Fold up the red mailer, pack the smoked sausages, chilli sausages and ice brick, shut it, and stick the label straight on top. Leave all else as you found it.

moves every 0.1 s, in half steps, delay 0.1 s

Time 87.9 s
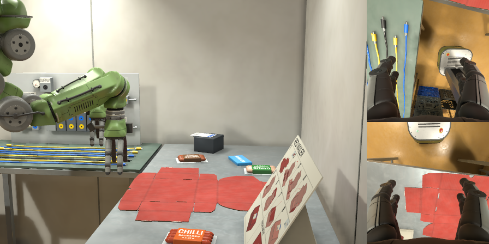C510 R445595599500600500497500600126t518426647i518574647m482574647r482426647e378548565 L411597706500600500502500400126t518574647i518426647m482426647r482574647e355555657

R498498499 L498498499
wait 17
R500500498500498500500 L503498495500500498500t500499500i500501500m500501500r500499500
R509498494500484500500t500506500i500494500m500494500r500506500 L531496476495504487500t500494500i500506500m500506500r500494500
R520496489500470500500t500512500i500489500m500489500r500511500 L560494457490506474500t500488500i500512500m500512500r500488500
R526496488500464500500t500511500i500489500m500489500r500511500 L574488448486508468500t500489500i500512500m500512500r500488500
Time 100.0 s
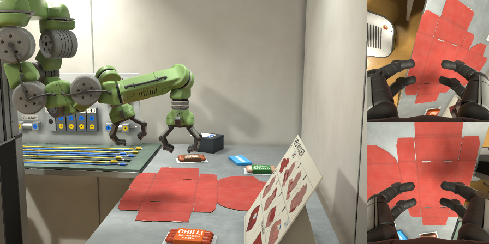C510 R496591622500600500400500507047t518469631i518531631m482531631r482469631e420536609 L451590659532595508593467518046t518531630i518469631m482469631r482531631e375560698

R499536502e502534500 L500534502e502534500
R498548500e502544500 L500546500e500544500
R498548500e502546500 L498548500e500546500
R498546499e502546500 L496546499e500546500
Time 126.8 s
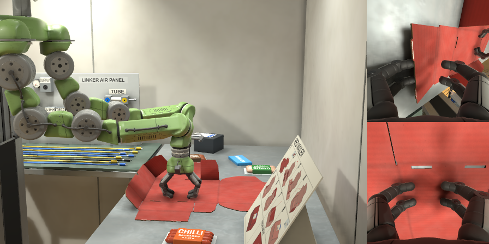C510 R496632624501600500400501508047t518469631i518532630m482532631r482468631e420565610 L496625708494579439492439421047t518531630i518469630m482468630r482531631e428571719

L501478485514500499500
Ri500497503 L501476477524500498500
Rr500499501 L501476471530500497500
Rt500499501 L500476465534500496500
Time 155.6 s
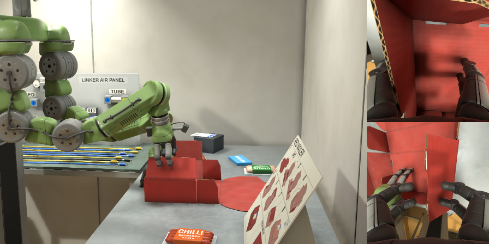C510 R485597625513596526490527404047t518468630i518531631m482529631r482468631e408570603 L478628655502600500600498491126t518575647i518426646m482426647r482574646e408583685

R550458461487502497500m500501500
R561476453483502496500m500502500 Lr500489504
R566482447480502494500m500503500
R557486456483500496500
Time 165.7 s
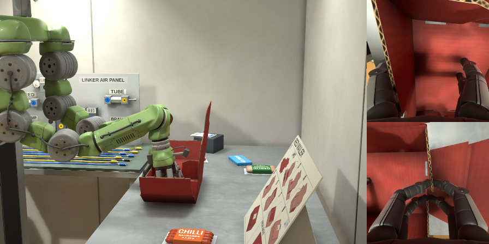C510 R487622613517598498489500401000t519500643i518514645m482507643r482493643e403580605 L478628655502600499600498491126t518574646i518426646m482426647r482574647e408583685

hold
Li500502501r500491502
hold
hold
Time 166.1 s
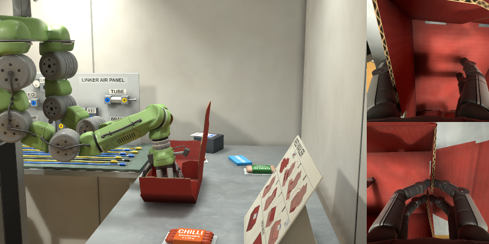C510 R487622614517598498489500401000t519500643i518514645m482507643r482493643e403580605 L478628655502600499600498491126t518574646i518426647m482426647r482574646e408583685

R502512501 Lt499494503r500492503
R504516501 Li500502500
R504518499
R504518499 Li500502500
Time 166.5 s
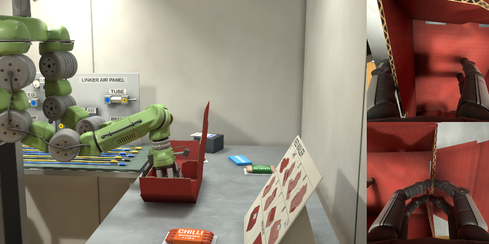C510 R487622615518598498489500401000t519500643i518514645m482507643r482493643e403580605 L478628655502600500600498491126t518575647i518426647m482427647r482574646e408582685

R504520499
R504520499 Lr500491504
L491538504t500493502i500501500m500502501
R503518497
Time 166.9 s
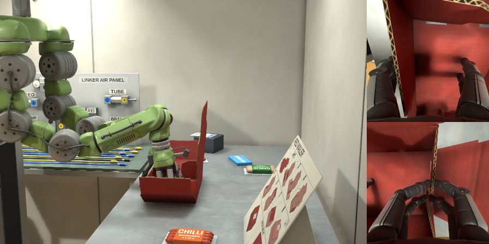C510 R487623615518598498489500401000t518501643i518514645m482507643r482493643e403581605 L478628655502600500600498491126t518575647i518427647m482427647r482574646e408583685

hold
hold
R503520497 L495496505502502510500t500493501i500505500m500504500r500492501
R503522497 L498452509501502506500t500489501i500510500m500509500r500490500
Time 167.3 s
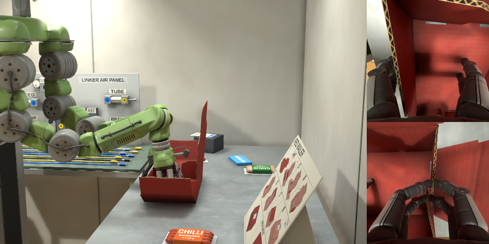C510 R487623615518598498489500401000t518501643i518514645m482507643r482493643e403581605 L477628655501600499600499490126t518575646i518427646m482427647r482575646e408583685

L509414512499500496500t500488500i500512500m500511499r500489500
R501520498 L514398517499502488500t500491499i500512500m500510499r500491499
L513400520498504484500t500494499i500512500m500511499r500490499
L514406523498506484500t500495500i500512500m500512500r500490500
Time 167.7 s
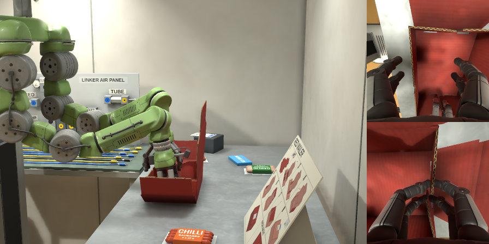C510 R488623615518598498489500401000t518501643i518514645m482507643r482493643e403581605 L479610659507600499599493489103t518560647i518441647m482440647r482560647e408576686

L517422535499516486500t500495500i500512500m500512500r500489500
L519442547498526490500t500493500i500512500m500513500r500488500
R498522499e500508498 L516462552496532493500t500492500i500512500m500512500r500489500e496470526
L514478552497536495500t500491500i500512500m500512500r500489500
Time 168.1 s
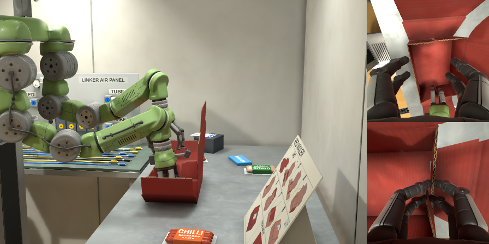C510 R488623615518598498489500401000t518501643i518514645m482507643r482493643e403581605 L483595667516599495595483475081t518553647i518455647m482455646r482547647e408569689

L514488550499536496500t500491500i500505500m500510500r500488500
L514490548499534496500t500491500i500505500m500505500r500495500
R497522497 L514490548497534495500t500491500i500504500m500504500r500495500
L514494548499536494500t500490500r500497500
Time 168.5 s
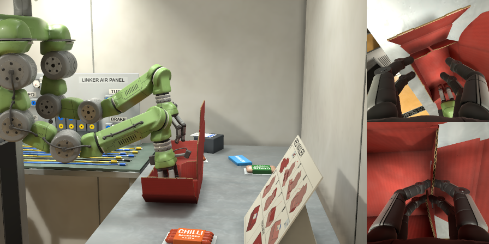C510 R488624615518598498489500401000t518501643i518514645m482507643r482493643e403581605 L486591679517598487583478449060t518541647i518465647m482465646r482536647e407565695

L514496550499536496500t500492499i500514498m500515498r500485497
L516496550499534496500t500499500i500501500m500501500r500498500
R497522497 L516498552499534496500t500497500i500503500m500503500r500497500
L517500554501536498500t500499500i500495501m500494501r500506501e522494522
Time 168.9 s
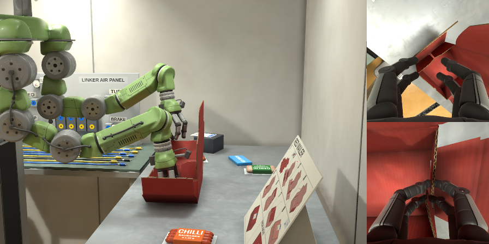C510 R488624615518598498489500401000t518501643i518514645m482507643r482493643e403581605 L489591690516597482566476429048t518535647i518470646m482471646r482530646e409562700

Re500512498 L517502554501536498500e522492522
L517504554501534498500i500497500r500503500
L517508556501534498500
R496522499 L517510556501536498500
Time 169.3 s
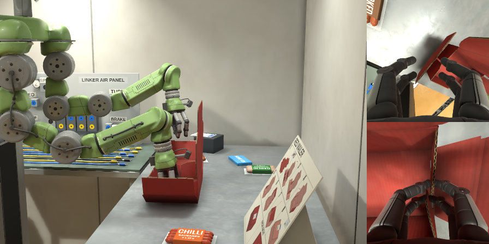C510 R488624615518598498489500401000t518501643i518514645m482507643r482493643e404582605 L492591701513597479547475415049t518533646i518468647m482468647r482533646e413560704

L517510556501536498500
L518510557501536498500
L518512557500536498500
L518508551500532498500
